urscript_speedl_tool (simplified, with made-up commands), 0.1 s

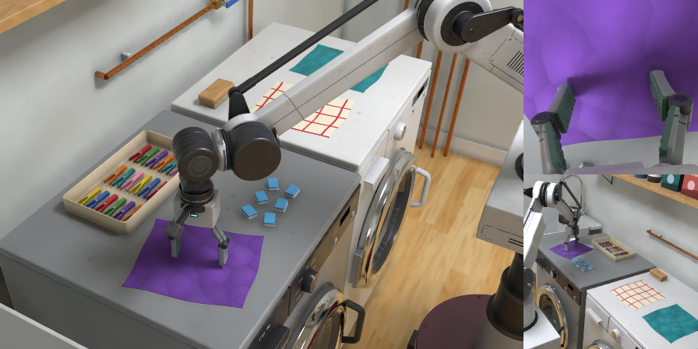R -103 936 928, 0 100 0, -98 0 21, 83. Camera 953, 1 62 79, 100 -2 0

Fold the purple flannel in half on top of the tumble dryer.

speedl(in_tool([0.000, 0.000, 0.020, 0.00, 0.00, 0.00]), a=5)
rq_move(87)
